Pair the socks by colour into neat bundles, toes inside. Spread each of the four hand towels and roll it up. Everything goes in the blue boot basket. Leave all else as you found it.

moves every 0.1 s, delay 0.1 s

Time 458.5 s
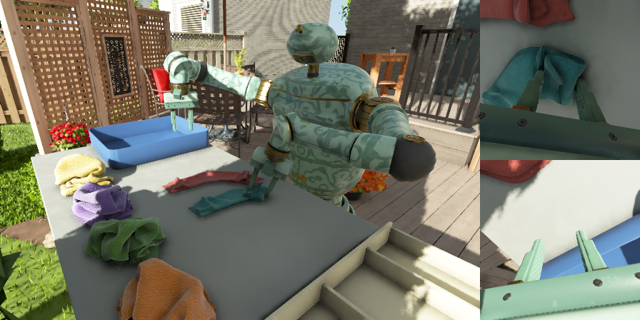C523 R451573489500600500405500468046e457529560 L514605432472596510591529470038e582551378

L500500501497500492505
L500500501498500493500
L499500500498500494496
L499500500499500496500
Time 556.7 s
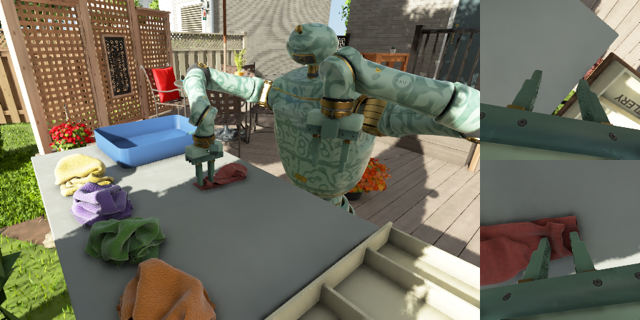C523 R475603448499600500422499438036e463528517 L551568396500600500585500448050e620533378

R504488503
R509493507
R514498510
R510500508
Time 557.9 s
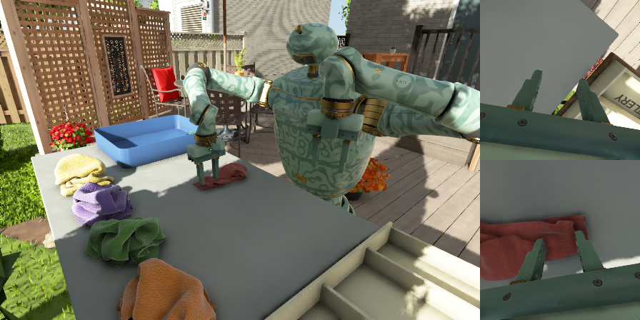C523 R477605449503600503422504438042e463530516 L551568396500600500585500448050e620533378

hold
hold
R500500500
R500501500
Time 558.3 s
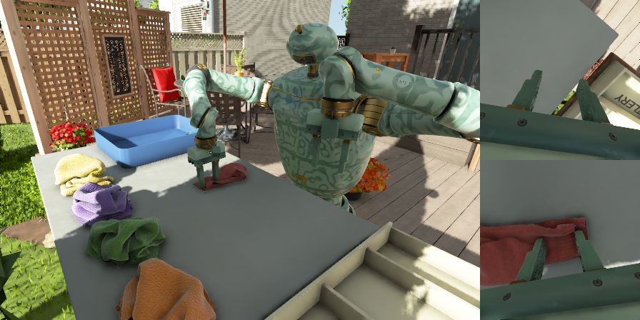C523 R477605449503600502422504438042e463530516 L551567396500600500585500448050e620533378

R501502500
R501502501
R500502501
hold
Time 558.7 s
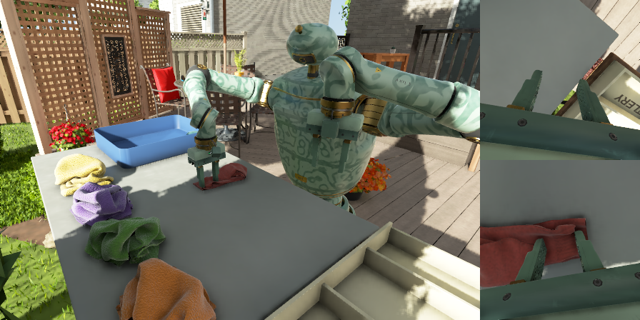C523 R477606449503600502422503438042e463530516 L551567396500600500585500448050e620533378

R501503500
hold
R501502501501500500495
hold
R502502502500500500493
hold
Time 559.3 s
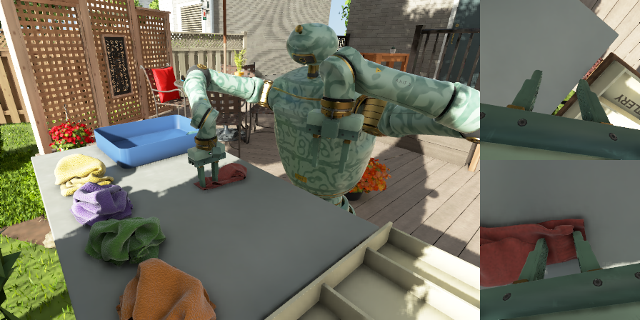C523 R478606449502600502422503438032e463530516 L551567396500600500585500448050e620533378

R502502502500500499496
R503502503
R503502503500500500494
R503502502
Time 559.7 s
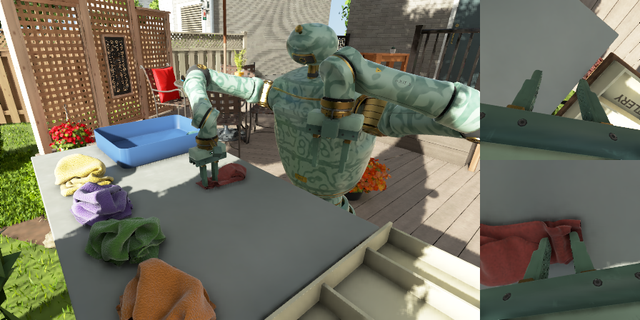C523 R479606450503600502422503438022e463530517 L551567396500600500585500448050e620533378

R502503502500500500496
R502502502
R502502503500500500494
R503502503
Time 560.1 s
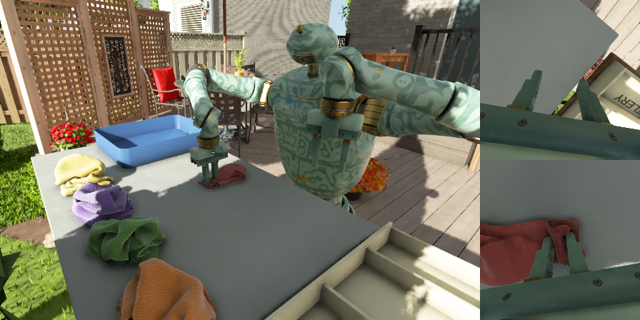C523 R479606451503600502422503438014e463530517 L551567396500600500585500448050e620533378

R503502502501500500493
R503502502501500500493
R503503503
hold
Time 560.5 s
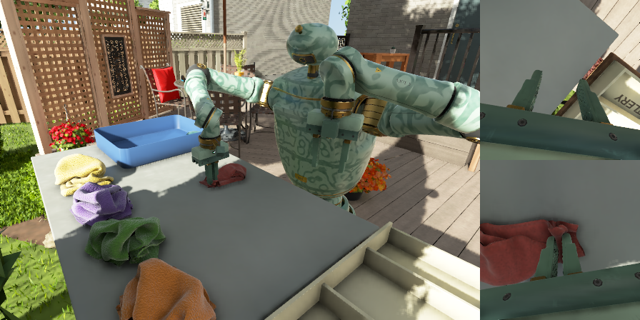C523 R480606451502600502422503438009e463529517 L551567396500600500585500448050e620533378

hold
hold
hold
R501487503498500502500
R502474505496500504500
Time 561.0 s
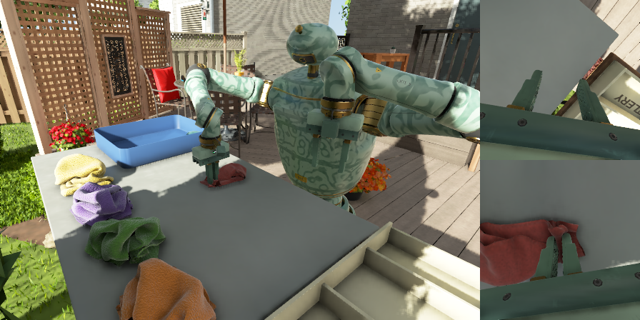C523 R481604452501600501422502438008e463528518 L551568396500600500585500448050e620533378

R502468506495500506500
R502467506495500506500
R504466507494500506500
R507464509494500507500
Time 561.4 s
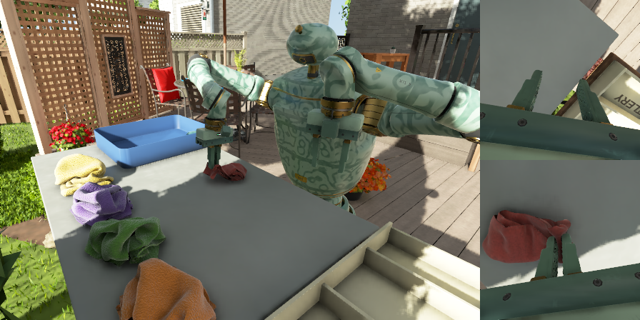C523 R482590455492599493422489438008e464519526 L551567396500600500585500448050e620533378

R508463511494500508500
R508463511494500508500
R508464510494500508500
R508464510494500508500
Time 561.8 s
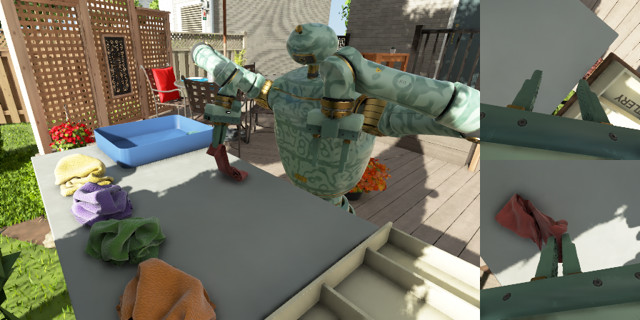C523 R485573459479596483425473440008e467508534 L551567396500600500585500448050e620533378

R508464510494500508500
R508463511494500508500
R508463511494500508500e509486517
R508464510494500508500e504493513
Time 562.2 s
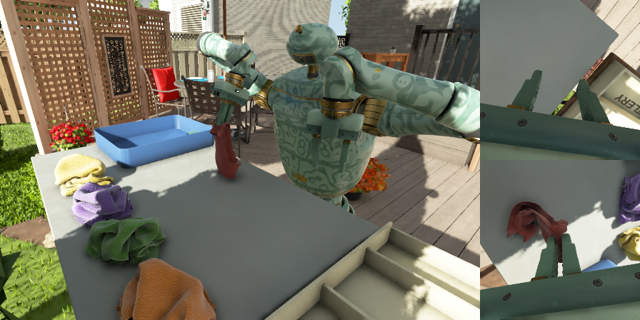C523 R489557464468591473429458443008e472501542 L551567396500600500585500448050e620533378

R507464509494500508500e502497509
R506464508494500508500e501498508
R505466508494500507500e502498506
R504465508495500507500e502497505
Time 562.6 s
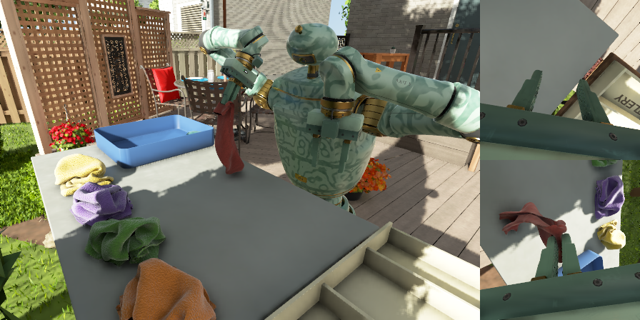C523 R491542468457583465435445448007e472499546 L551567396500600500585500448050e620533378

R505465507495500508500e503496503
R505464507494500508500e505495502
R505464508494501508500e504495503
R505467508494501507500e505495502
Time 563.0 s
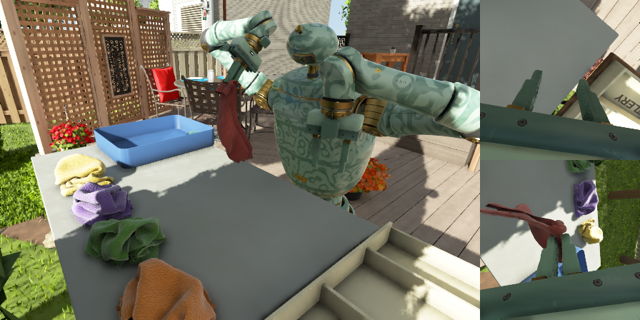C523 R493526471448574458442433453007e474497547 L551567396500600500585500448050e620533378

R504480504e503496501
R501494501e501498500
hold
hold
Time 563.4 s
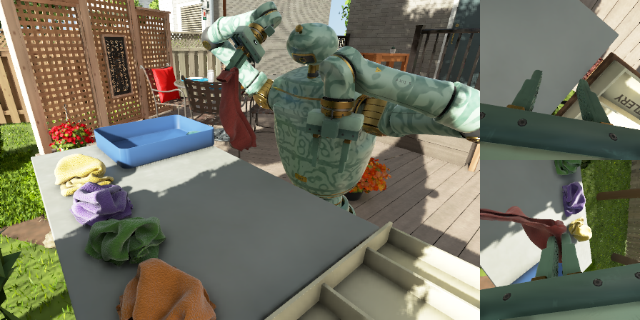C523 R494521472446571456444430456007e475496548 L551567396500600500585500448050e620533378

hold
hold
hold
hold
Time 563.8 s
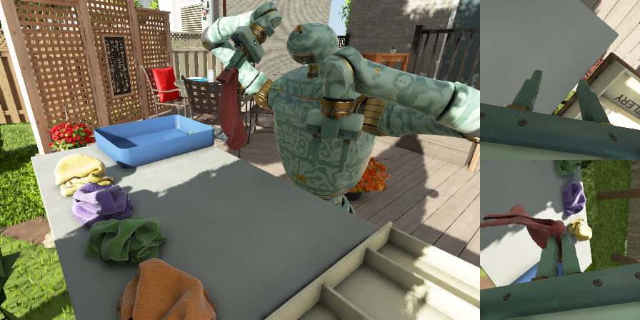C523 R494521472446571456444430456007e475496548 L551567396500600500585500448050e620533378

hold
hold
hold
hold
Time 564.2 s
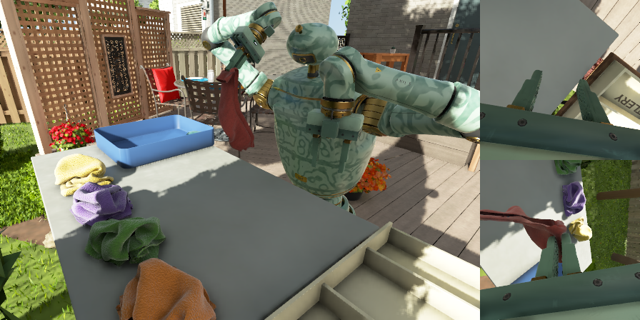C523 R494521472446571456444430456007e475496548 L551567396500600500585500448050e620533378

hold
hold
hold
hold
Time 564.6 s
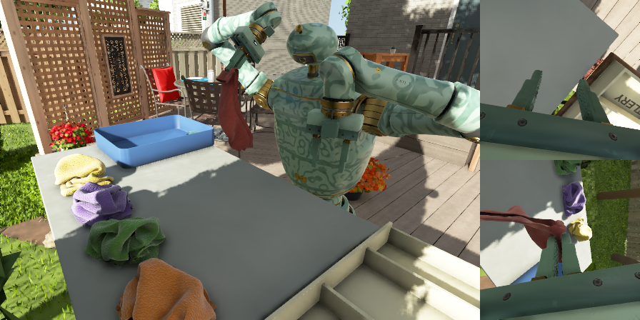C523 R494521472446571456444430456007e475496548 L551567396500600500585500448050e620533378

hold
hold
hold
hold
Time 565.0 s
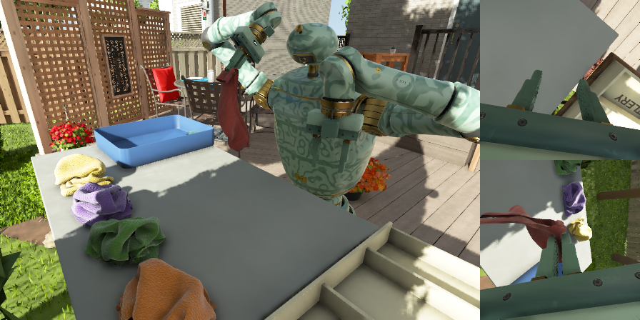C523 R494521472446571456444430456007e475496548 L551567396500600500585500448050e620533378

hold
hold
hold
hold
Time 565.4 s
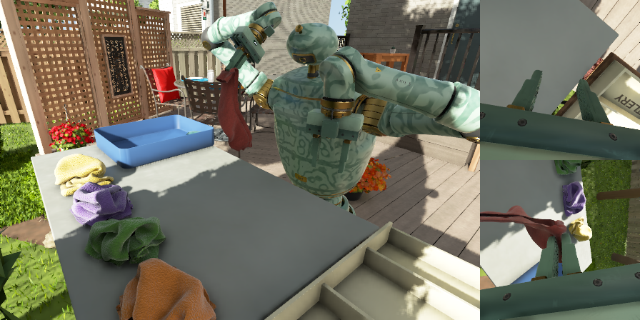C523 R494521472446571456444430456007e475496548 L551567396500600500585500448050e620533378

hold
R503508503
R506516506501500499500
R507519508
R507518508501500499500
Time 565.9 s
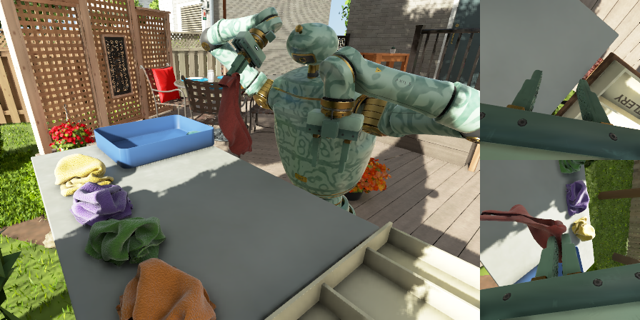C523 R496527474446572457444431455007e473498547 L551567396500600500585500448050e620533378

R507518507502500499500
R506519506502500498500
R498520500502500497500
R490520494503500497500
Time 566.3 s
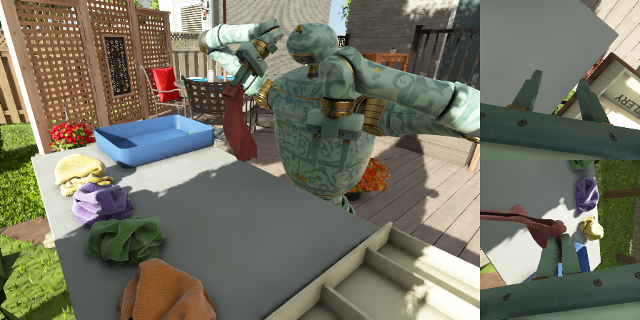C523 R497535476448575458442434453007e471501546 L551567396500600500585500448050e620533378

R486520492503500497500
R485519491503500496500
R483520489503500496500
R480522487503500496500
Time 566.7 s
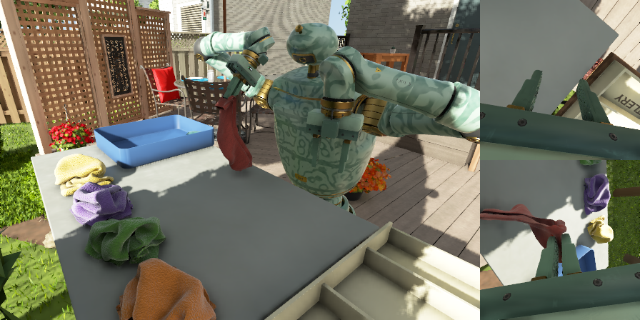C523 R490544471453580462438440450007e466508544 L551567396500600500585500448050e620533378

R479522486503500495500
R479522485504500495500
R479522486504500496500
R480521486503500496500
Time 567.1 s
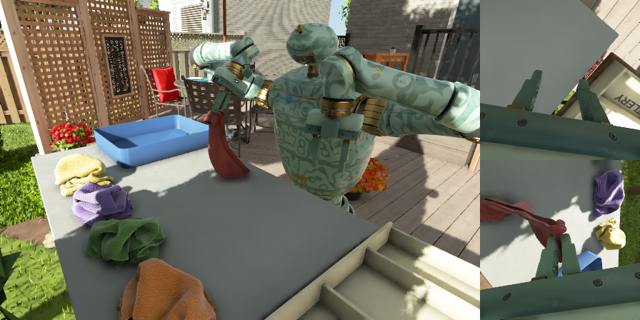C523 R480555465459585468434447447007e462516541 L551567396500600500585500448050e620533378

R480521486503500496500
R481521487503500496500
R483521488503500496500
R483521488503500496500
